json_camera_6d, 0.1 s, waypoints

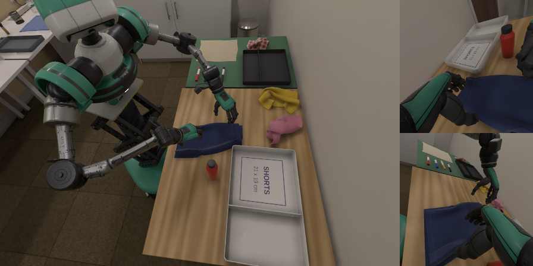R -52 24 926, 7 44 90, 74 -63 25, 71, tips 15 4 124, 21 90 125, 4 89 125, -13 90 122, -27 88 109. L 113 -73 976, 1 64 77, -71 -54 46, 70, tips 15 -4 125, 21 -89 126, 4 -90 126, -12 -90 122, -27 -89 109. Base. Camera 876, -10 -56 -82
{"right": {"position": [-0.052, 0.024, 0.926], "rotation": [-0.674, -0.642, 0.366, 0.736, -0.628, 0.253], "gripper": 0.071, "thumb": [0.015, 0.004, 0.124], "index": [0.021, 0.090, 0.125], "middle": [0.004, 0.089, 0.125], "ring": [-0.013, 0.090, 0.122], "little": [-0.027, 0.088, 0.109]}, "left": {"position": [0.113, -0.073, 0.976], "rotation": [-0.709, 0.542, -0.451, -0.705, -0.540, 0.459], "gripper": 0.070, "thumb": [0.015, -0.004, 0.125], "index": [0.021, -0.089, 0.126], "middle": [0.004, -0.090, 0.126], "ring": [-0.012, -0.090, 0.122], "little": [-0.027, -0.089, 0.109]}, "base": [0.000, 0.000, 0.000]}

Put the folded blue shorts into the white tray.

{"right": {"position": [-0.039, 0.026, 0.927], "rotation": [-0.601, -0.705, 0.377, 0.797, -0.566, 0.211], "gripper": 0.073, "thumb": [0.015, 0.003, 0.124], "index": [0.021, 0.091, 0.125], "middle": [0.004, 0.092, 0.125], "ring": [-0.013, 0.092, 0.122], "little": [-0.028, 0.092, 0.108]}, "left": {"position": [0.102, -0.072, 0.981], "rotation": [-0.646, 0.574, -0.504, -0.764, -0.482, 0.430], "gripper": 0.073, "thumb": [0.015, -0.003, 0.125], "index": [0.021, -0.092, 0.126], "middle": [0.004, -0.091, 0.126], "ring": [-0.012, -0.091, 0.122], "little": [-0.027, -0.093, 0.108]}, "base": [0.000, 0.000, -0.001]}
